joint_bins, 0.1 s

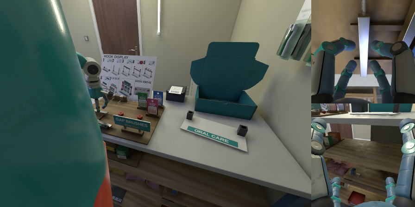R joints -9 -10 9 58 97 -75 2, 301 -62 815, 48 88 5, 62 -30 -73, 126, tips 0 -73 123, 72 0 123, 0 72 123, -72 0 123. L joints -38 79 1 93 72 -59 80, 147 674 902, -8 12 -99, -10 -99 -11, 36, tips 0 25 124, 25 0 123, 0 -25 123, -25 0 124. Torso joints 607. Base. Head 57 30. Camera 124 76 1226, 47 73 -50, 84 -54 0

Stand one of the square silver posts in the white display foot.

128 128 128 128 128 128 128 255 128 128 128 128 128 128 128 128 128 128 128 128 133 125 123 125 126 127 127 73 128 128 128 128 128 128 128 128 128 128 128 128 128 128 128 128 128 128
